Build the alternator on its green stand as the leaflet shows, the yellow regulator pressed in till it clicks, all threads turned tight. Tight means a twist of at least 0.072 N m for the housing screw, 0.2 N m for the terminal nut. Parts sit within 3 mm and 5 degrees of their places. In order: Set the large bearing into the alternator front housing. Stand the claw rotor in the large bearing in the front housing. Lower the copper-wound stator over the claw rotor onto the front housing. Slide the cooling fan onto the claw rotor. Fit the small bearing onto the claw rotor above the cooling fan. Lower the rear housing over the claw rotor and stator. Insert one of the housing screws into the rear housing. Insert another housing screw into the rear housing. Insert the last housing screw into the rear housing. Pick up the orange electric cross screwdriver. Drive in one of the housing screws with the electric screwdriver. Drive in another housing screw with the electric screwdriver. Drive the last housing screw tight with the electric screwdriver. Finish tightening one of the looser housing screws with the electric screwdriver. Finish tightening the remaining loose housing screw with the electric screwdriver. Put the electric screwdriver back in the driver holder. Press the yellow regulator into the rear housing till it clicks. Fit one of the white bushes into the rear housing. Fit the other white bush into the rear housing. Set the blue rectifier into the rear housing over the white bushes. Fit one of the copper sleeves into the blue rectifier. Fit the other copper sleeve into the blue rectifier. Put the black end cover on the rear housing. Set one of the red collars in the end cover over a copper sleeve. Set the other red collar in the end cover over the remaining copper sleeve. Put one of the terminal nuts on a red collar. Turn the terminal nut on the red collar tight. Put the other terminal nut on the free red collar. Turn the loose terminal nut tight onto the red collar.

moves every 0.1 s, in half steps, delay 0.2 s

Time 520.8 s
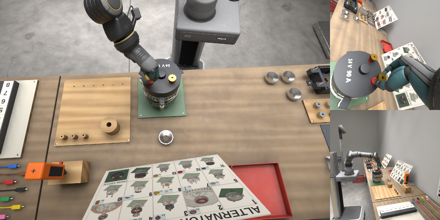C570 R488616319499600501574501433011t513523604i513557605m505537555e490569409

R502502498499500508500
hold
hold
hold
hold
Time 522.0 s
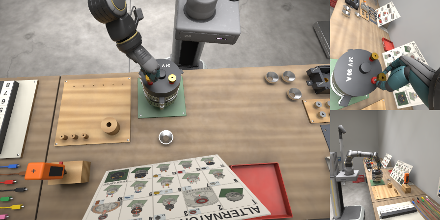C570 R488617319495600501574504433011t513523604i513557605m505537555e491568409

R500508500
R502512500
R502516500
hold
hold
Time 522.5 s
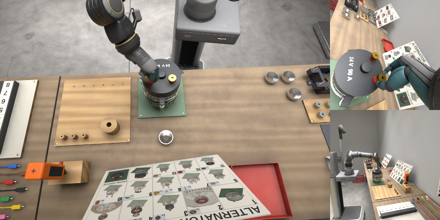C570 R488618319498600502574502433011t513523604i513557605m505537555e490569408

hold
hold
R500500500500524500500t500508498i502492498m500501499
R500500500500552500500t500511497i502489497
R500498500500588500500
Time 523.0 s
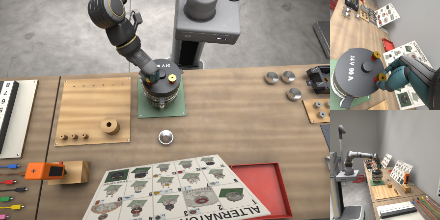C570 R488620319498600502574502433011t513523605i513557605m505537555e490569409

R502498500500612500500t501512497i501489497m500500499
R502500500500626500500t502512497
R502502500500630500500t503512497
R500502498500628500500
R500500500500626500500
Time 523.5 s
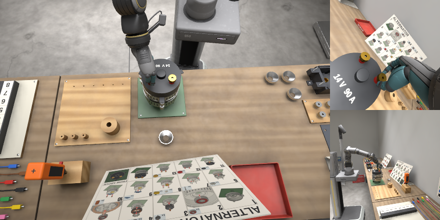C570 R488620319500600503514503401011t510523604i513556605m505537553e502555416

R500498500500622500500
R502498498500622500500
R500498498500624502500
R499498496500628502500
R499498496501632504500t504510498e486528429
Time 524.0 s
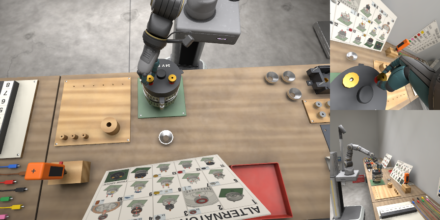C570 R488620319504600502432504427010t511524604i513557605m505537553e526546410

R499498496502634502500
R498500498502634502500
R500500498502634502500
R500500498504622501500
R502500498504604501500t504511497
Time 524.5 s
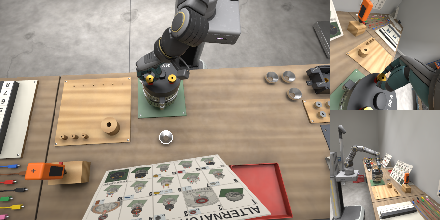C570 R488620319504600498401504513011t511523605i513556605m505537553e524551396

R502500498504558499500t502505499i500495499
R502500500502502500500t500499500i501500500
R502500500500444500500i500501500
R502500500500402500500t500498500i500501500
R502500502500378502500t500497500i500501500e512436591
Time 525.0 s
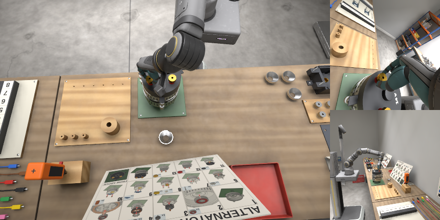C570 R488620319502600498418503558012t512523605i513558605m505537553e522561383

R502500502500368502500t500496500i500502500
R502500502500366502500t500496500i500503500
R502500502500368500500t500496500i500502500m500499503
R502500500500372500500t501498500m500500505
R500498500500376498500m500500505
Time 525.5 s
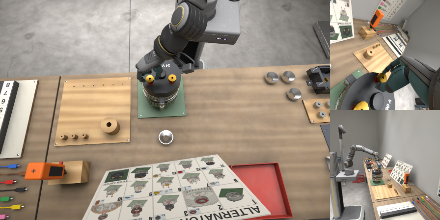C570 R488620319502600500403503474018t511519605i513561606m505537553e525549400

R498498500498380500500m500500505
R496500499498384500500m500500504e449504535
R496500499498384500500
R495498497498380498500
R497494496497372496500m500500501
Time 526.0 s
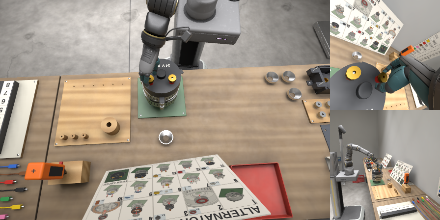C570 R489620320500600503459503409019t512517605i513561606m505537560e524546411

R498494498497368496500m500500501
R498494498497370496500t500504500i499497500m500500501
R496498501498384498500t500506500i499494500m500500501
R498500498500410498500i500494500
R500502500500466500500t500505500i500494500
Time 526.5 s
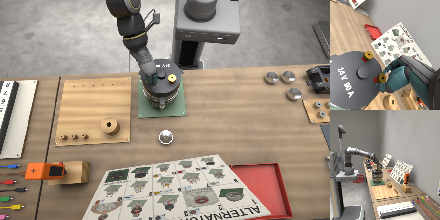C570 R488620319498600502547503412017t512519605i513560606m505537562e499558415

R500502500500522500500t500501499i500497499
R502500500500578500500t501506498i501493498m500500499e543444539
R502500500500610500500t501510497i502489497m500500497
R502500500502626500500t501512497i502487497
R502502500502630500500t502511497m500500497
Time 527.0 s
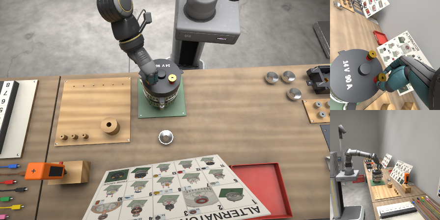C570 R488620319498600502549502413012t512522604i513556605m505537562e494563413

R500502500500628500500m500500497
R500500500500622500500
R500498500498618500500m500500497
R502498498498616500500
R500498498498620500500
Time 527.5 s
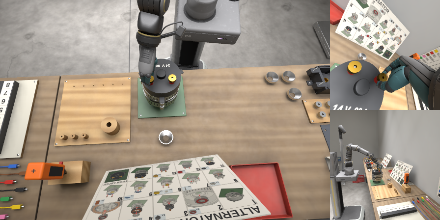C570 R488620319501600503462503408010t511524604i513556606m505537557e519547413

R500498498500624502500t503509498m500500498
R500498498502630502500
R500500498502634502500e480538418
R500500498502634502500m500501498
R500500498502634502500
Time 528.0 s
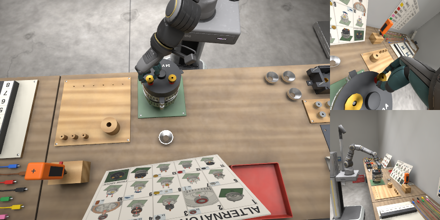C570 R488620319504600500404504471010t512523604i513556606m506537554e527547404

R500500498502626502500
R502500498502610502500
R502500498502570502500t502506499i501494498
R504500497502512500500t500501500i500499500
R502500500502454500500t500499500i500501500
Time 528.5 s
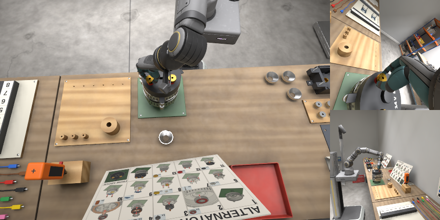C570 R488620319502600497418503557011t512523604i513556606m506538553e523559385

R502500500502408500500t500498500i500501500
R502500502500382500500t500497500i500501500e511436587
R502498502500370500500t500497500i500501500
R502498502500368500500t500496500i500503500
R502498502500368500500t500498500
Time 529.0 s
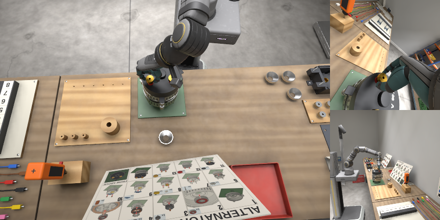C570 R488620319503600499403503526014t512521604i512559606m506538553e524554390

R502500500498370500500i500503500m500500501
R500500500498374500500t501499500i501501499m500499505
R498500500498380500500i500500499m500498506
R496500501498384500500m500499506
R496498499498384500500m500500505e424516531
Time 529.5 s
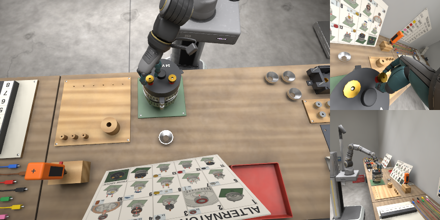C570 R489620319502600502429503430018t512518604i513562605m506537555e527546408

R495498497498380498500
R497496496498374498500
R497492496497368496500m500500501
R498494498497368496500t500501500i500499500m500500501
R496496499498380498500t500504500i500496500
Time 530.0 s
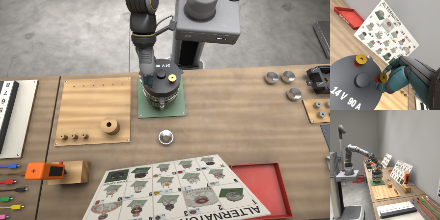C570 R489620319499600503507503400019t512518604i512562605m506537561e512550414

R496500501498400498500
R498502500500434500500t500504500i500496500
Rt500503500i500496500
Rt500503500i500501500
R500500500500498500500t500499500i501500500
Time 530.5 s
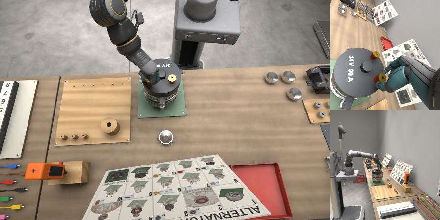C570 R488620319498600501573502431013t513522604i512558605m506536562e492566409

Rt501503499i501495499
Rt501508498i501490498m500500497
R500498498500502500500t501510497i501488497
R500498500502520500500
R500498500502546500500t501510498m500500497
R502498500502582500500
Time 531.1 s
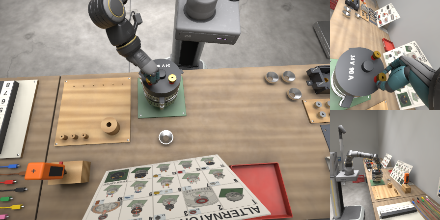C570 R488620319498600501574502433011t513523604i513557605m506537560e492567408

R502498500500608500500m500500497
R502500500500626500500m500500497
R502502500500630500500
R502502500500628500500
R500500500500622500500m500500498
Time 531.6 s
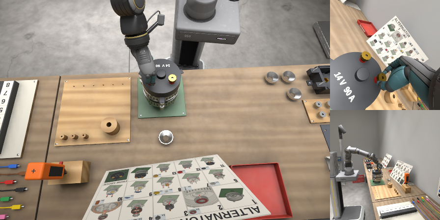C570 R488620319500600503518503402011t512523604i513556605m506537556e503555414

R500498498500618500500
R502498498500616500500
R500498498500618502500
R500498498500624502500m500501499
R500500498503630504500e491524435
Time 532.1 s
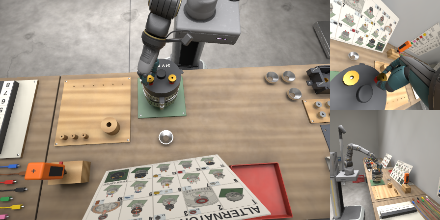C570 R488620319504600502436504423010t512524604i513557605m506537553e526546410

R499500496503634504500
R499500496503634504500
R500500498502634502500
R500500498502628502500
R500500498504612501500
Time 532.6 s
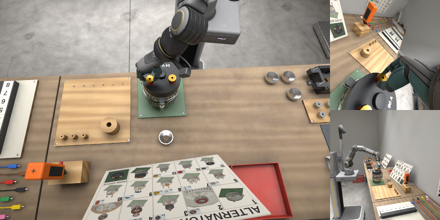C570 R488620319504600499400504497011t512524604i513557605m506538553e525550397

R500500500504580501500t502506499i501493499
R502500500502524500500t500502500i500498500
R502500500502466500500t500499500i500501500
R502500500500416500500t500499500i500501500
R502500500500386500500t500498500i500502500e510436583
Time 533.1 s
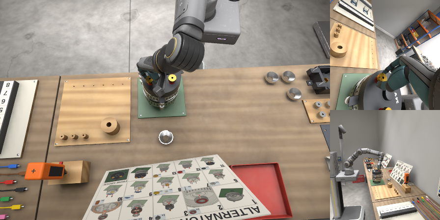C570 R488620319502600498420503560012t511523604i512558605m506538553e523562382

R502498502500372500500t500497500i500502500
R502498502500368500500
R500500502500368500500t500497500m500500501
R500500502498368500500t501497500m500499505
R500500502498374500500
